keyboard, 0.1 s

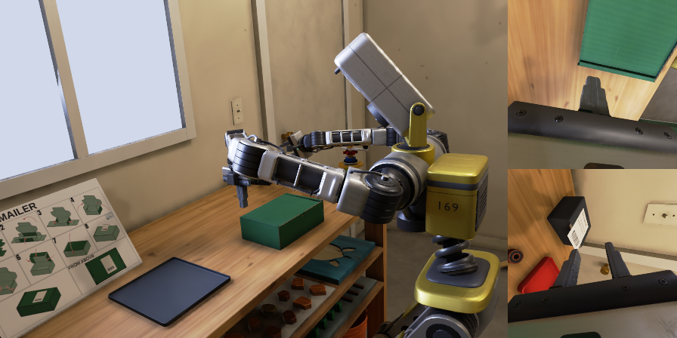R 91 449 1730, -56 34 75, -38 -91 13, 41. L -80 487 1263, 1 100 1, 75 0 -66, 0. Base. Camera 622, -3 29 96, 100 10 0

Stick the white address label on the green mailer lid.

R> d1 f2 w9 i1 e2 L> a7 s1
